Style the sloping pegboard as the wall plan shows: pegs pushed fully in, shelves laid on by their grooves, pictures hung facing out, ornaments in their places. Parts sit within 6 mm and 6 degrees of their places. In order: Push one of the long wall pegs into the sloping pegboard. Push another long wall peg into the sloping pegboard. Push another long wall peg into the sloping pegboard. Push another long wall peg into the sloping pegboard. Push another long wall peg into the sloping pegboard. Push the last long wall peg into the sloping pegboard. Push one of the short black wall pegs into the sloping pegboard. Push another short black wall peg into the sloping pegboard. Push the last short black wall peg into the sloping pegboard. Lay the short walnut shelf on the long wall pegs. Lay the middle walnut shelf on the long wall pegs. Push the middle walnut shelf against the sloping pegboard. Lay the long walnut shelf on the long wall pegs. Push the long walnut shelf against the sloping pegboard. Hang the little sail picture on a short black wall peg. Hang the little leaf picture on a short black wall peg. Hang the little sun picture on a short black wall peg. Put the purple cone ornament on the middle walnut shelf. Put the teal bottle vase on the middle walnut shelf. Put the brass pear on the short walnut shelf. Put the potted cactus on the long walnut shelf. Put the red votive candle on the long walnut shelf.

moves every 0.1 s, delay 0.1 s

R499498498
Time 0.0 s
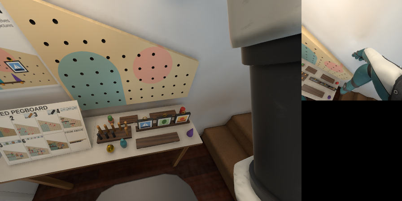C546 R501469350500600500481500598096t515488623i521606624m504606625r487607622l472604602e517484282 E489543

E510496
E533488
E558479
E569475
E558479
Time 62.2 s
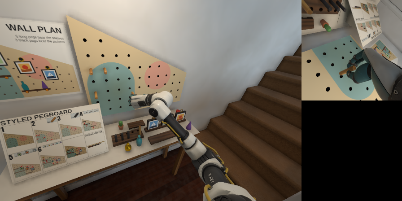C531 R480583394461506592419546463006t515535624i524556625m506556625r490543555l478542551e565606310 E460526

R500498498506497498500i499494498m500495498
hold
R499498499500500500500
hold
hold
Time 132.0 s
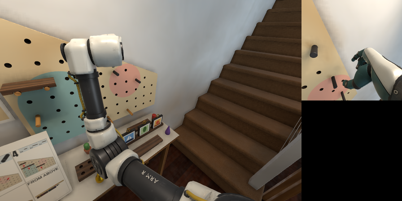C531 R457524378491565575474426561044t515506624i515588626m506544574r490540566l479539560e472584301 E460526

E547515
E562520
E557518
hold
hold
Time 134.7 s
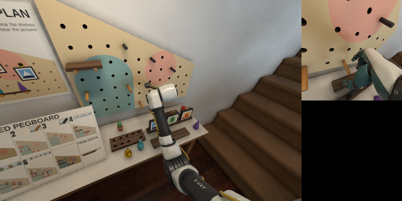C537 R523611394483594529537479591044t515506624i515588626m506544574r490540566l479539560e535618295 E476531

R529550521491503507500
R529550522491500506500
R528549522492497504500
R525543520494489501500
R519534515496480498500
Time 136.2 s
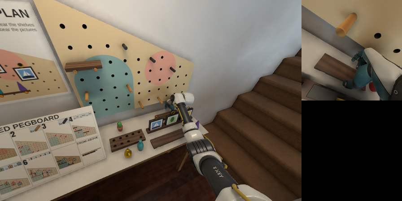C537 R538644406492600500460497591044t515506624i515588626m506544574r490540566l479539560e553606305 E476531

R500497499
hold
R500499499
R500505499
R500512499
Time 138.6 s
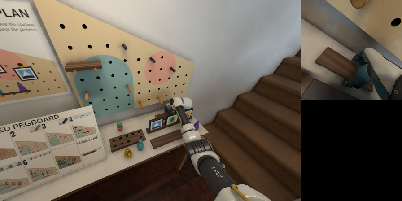C537 R539654407492600499460497591037t515511625i515582626m506543574r490540566l479539560e551606305 E476531

Rt501515499i501483498m500500498r500501498l500500498
Rt502528495i503472494m500500497r501500497
R500493499t502531493i503469492m500500497l501500497
R500486500t502534492i503468492m500500497r500500497l501501498
R499481500m500500497r500500497l501501498
R499480499t502532493i504469492m500500497r500500497l500500498
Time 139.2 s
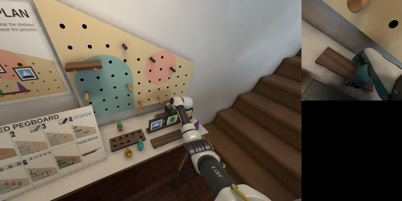C537 R539650407492600499460497591033t515513625i514579625m506544570r490540562l479540556e551606306 E476531

R499484499t502528494i504472494m500500497r500500497l500500498
R500491499t502524496i504476496m500500497l500500498
Rt501520497i503480497m500500497r500501497l500501498
Rt501518497i502482497m500500497l500501498
Rt501517497i501483497l500501498
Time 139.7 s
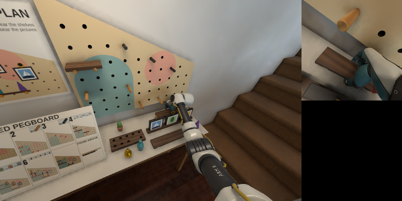C537 R539646407492600499460497591034t515513625i516580626m506544565r491541558l479541552e552605306 E476531

R500498500503501501500t501518497i501481497m500501498r499501499
R502499502507502504500t502524496i502477496
R498491497505501505500t502528495i502473494m500501499r499501499
R489474488498499505500t502529495r500501499
R484457482493498503500i503473494r500502499
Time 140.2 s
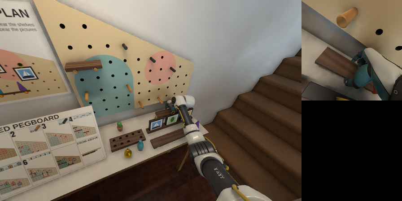C537 R538644407487599505461491592034t515513624i515579625m506545563r490542556l478542551e555608303 E476531

R485446480490498500500t502527495i504474495
R487450482489500495500t501525495i503475495
R488464484489505489500t502524496i502476496
R494472478492506487500
R508469467497503490500
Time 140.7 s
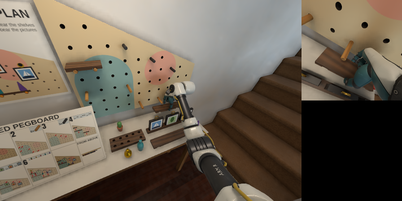C537 R531623397495599488464509593034t515513624i515580626m506545563r490543556l478542551e549604308 E476531

R508469457501500495500t501523496i502477495
R492477453503498499500t501522496
R470481464505495500500i502478496
R455480486506493500500
R451477505506493502500
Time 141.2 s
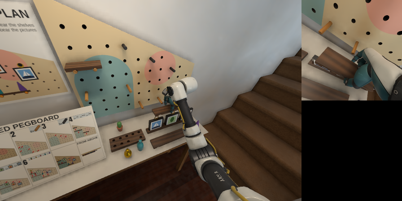C537 R523609379501600496461505592035t515512624i515579625m506545563r490543556l478542551e547612302 E476531

R456476516504496505500
R467483518503500506500t501524496i502478496
R478495516501502505500
R488503510500502504500
hold
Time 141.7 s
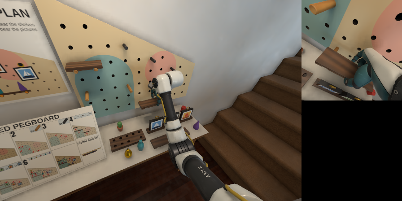C537 R508604387494600499459498591034t515512624i515579625m506545563r490543556l478542551e533607306 E476531

R499499499
hold
R499498499
R499501500501500500500
R498506502502500501500
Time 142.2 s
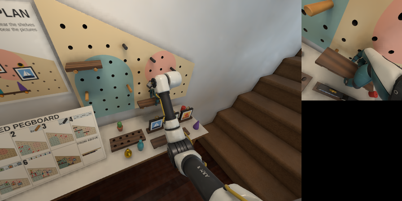C537 R507605388492600500460497591034t515512624i515579625m506545563r490543556l478542551e532607306 E476531

R498509503
R498509503
R498507502501501500500
R498507502
R498505501
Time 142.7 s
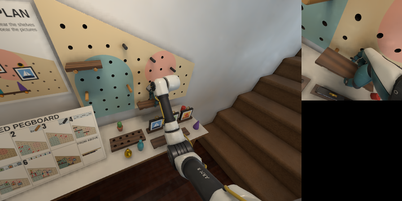C537 R506610390492600502460495592034t515512624i515579625m506545563r490543556l478542551e533609304 E476531

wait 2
Rt502517498i502483498
Rt501506500i501494500
Rt500499500i500501500
Rt500497500i500503500
Rt500495500i500505500
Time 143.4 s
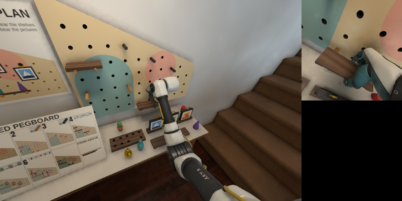C537 R506611391492600502460495592039t515510624i515582626m506545563r490543556l478542551e532609304 E476531

Rt500494500i500507500m500499505r500498503l500499501
Rt500496500i500505500m500499506r500496505l501498505
Rt500499500i500502500m500500507r500499505l500499504
Rm500500506r500499503l500499503
R500496498504500502500m500500505r500500502l500500502
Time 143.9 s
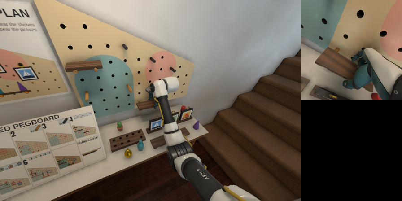C537 R506611390492600502460495592045t515506624i515588626m506544571r490541561l478540555e532609304 E476531

R500495497509500504500r500500502
R501494496513500506500m500500502r500500502l501500502
R502494496515500507500r500500502
R501493495516500507500r500500502l500500502
R500493496516500507500r500500502
